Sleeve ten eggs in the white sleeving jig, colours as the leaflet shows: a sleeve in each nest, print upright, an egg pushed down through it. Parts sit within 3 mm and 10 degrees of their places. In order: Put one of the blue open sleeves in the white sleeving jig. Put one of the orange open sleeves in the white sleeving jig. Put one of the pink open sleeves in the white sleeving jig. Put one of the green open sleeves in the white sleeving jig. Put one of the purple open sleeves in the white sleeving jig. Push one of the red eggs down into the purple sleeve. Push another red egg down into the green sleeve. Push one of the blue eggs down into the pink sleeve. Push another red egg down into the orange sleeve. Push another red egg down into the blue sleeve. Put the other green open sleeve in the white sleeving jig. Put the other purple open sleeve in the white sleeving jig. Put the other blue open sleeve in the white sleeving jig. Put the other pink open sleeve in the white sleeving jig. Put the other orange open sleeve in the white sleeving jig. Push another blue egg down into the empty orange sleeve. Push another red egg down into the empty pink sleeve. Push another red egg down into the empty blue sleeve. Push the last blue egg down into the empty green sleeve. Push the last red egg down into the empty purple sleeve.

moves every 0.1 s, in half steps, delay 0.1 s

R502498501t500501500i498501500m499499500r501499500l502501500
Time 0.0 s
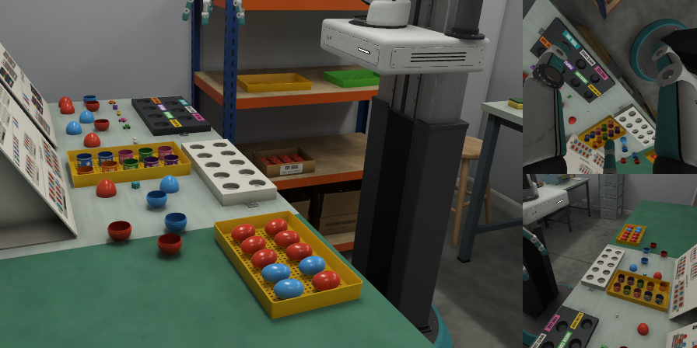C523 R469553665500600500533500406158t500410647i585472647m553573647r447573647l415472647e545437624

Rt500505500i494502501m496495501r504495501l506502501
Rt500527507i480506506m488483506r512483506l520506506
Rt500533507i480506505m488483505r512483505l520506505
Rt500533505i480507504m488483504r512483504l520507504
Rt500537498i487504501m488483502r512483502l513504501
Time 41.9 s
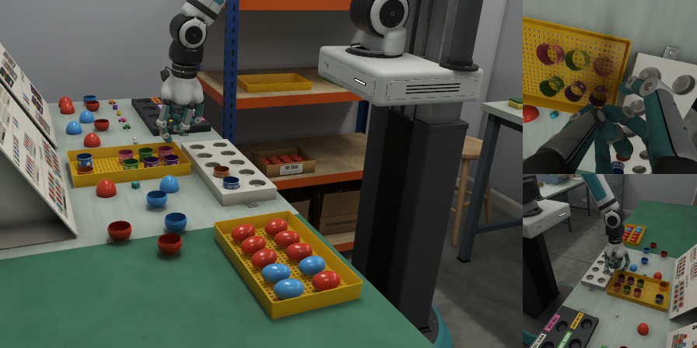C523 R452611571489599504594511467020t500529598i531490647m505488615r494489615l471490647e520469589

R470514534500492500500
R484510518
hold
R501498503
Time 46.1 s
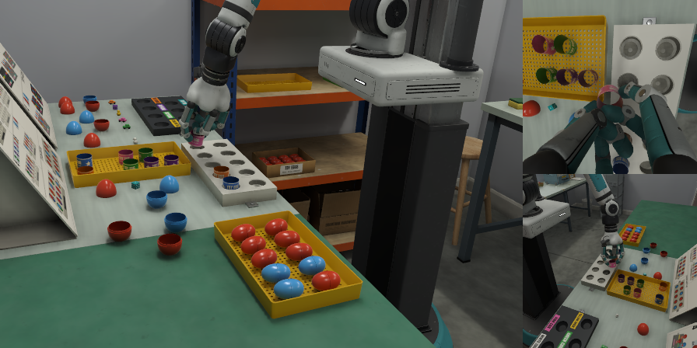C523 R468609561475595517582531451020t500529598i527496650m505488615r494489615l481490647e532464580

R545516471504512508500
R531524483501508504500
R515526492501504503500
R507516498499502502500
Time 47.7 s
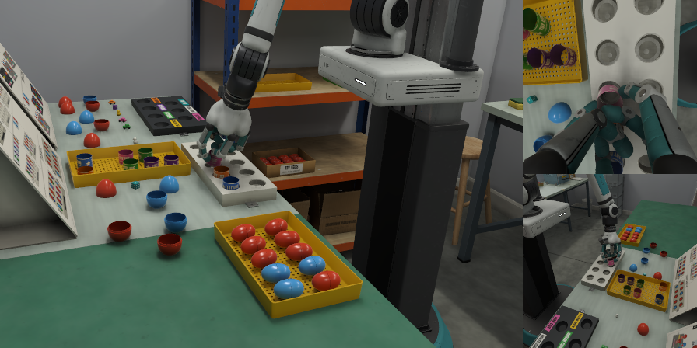C523 R479617552473594522575535444020t500529598i527496650m505488615r494489615l481490647e532469570

R492500510482500477500
R490500511481500475500
R491502510482500477500
R494502506488500486500
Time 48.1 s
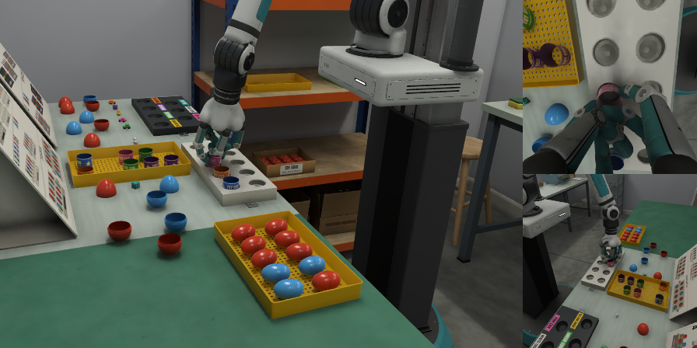C523 R477618553487598513579518442020t500529598i527497650m505488615r494489615l482489647e528469575

R497502503
hold
hold
R501500504
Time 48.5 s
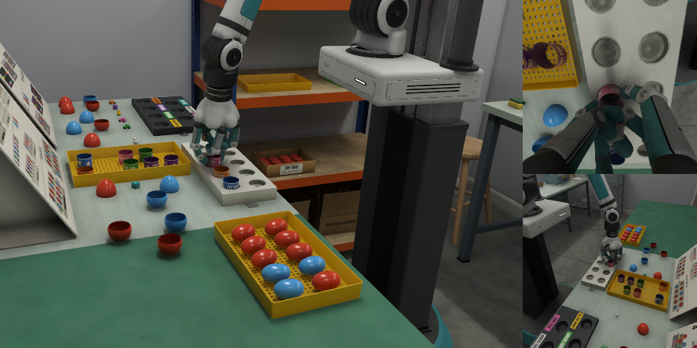C523 R477619554493599508580510441020t500529598i528498650m505488615r494489615l482490647e526469577

hold
Ri503499500l491497500
Ri504499500l492497499
Ri506498500l492497499
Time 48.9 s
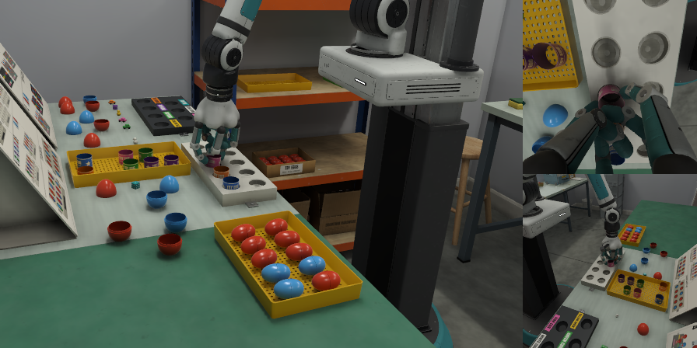C523 R477619554493599508580510441020t500529598i528498650m505488615r494489615l481490646e526469577

Ri505498500l491497499
Ri501496499l493500501
Ri499495498l495502501
Ri498495498
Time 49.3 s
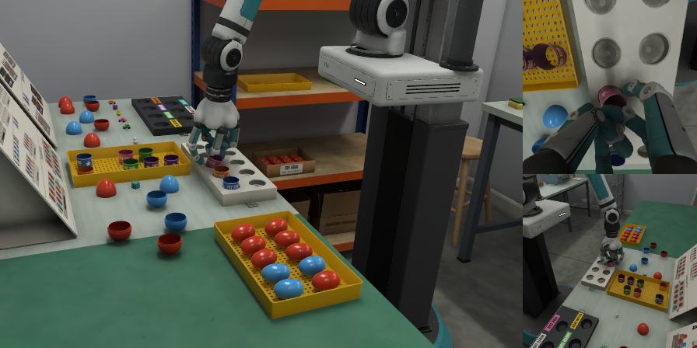C523 R476619554493599508580510441020t500529599i533496649m505488615r494489615l471487645e526469577

hold
Ri500498499l500501500
hold
hold
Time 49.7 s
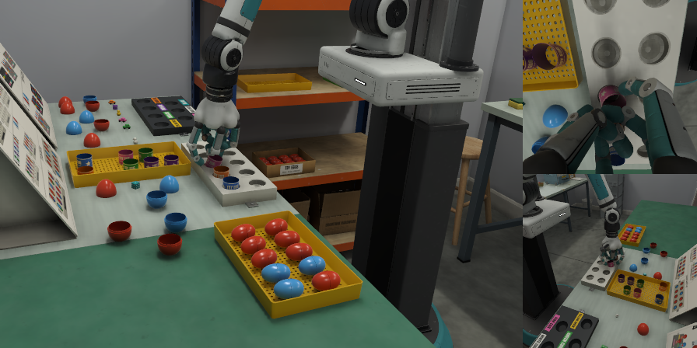C523 R476619554493599508580510441020t500529598i531491647m505488615r494489615l469489646e526469577

R501486503498500499500
R504474506496502499500
R510470514495506496500
R516476522492508493500
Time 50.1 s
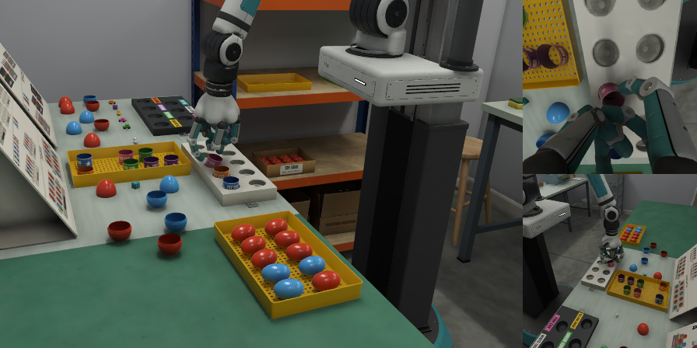C523 R477616554494600506579509440020t500529598i531490647m505488615r494489615l469489646e527467578

R517484525492506493500
R518490523494506494500
R515498518496504494500
R510506514497504497500
